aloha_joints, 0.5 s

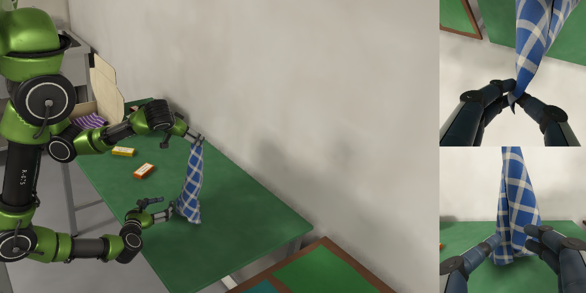R joints 2 -24 87 107 -61 -31, 452 -102 160, 97 26 1, 26 -97 0, 30, tips 0 -24 145, 12 23 146, -12 23 146. L joints -46 21 103 -55 -107 -47, 587 -84 370, 77 -15 -62, 2 98 -21, 0, tips 0 3 145, 12 -3 147, -12 -3 147. Torso joints 813. Base. Camera -82 -1055 1071, 53 67 -52, 81 -57 9
[-0.795, 0.363, 1.794, -0.967, -1.866, -0.825, 0.00, 0.000, 0.003, 0.145, 0.012, -0.003, 0.147, -0.012, -0.003, 0.147, 0.033, -0.415, 1.522, 1.860, -1.061, -0.545, 0.24, 0.000, -0.024, 0.145, 0.012, 0.023, 0.146, -0.012, 0.023, 0.146, 0.813, 0.000, 0.000, 0.000]

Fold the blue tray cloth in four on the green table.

[-0.781, 0.345, 1.868, -1.006, -1.862, -0.884, 0.00, 0.000, -0.025, 0.126, 0.012, 0.020, 0.134, -0.012, 0.021, 0.133, 0.125, -0.390, 1.507, 1.768, -1.200, -0.494, 0.24, 0.000, -0.024, 0.145, 0.012, 0.023, 0.146, -0.012, 0.024, 0.147, 0.813, 0.000, 0.000, 0.000]
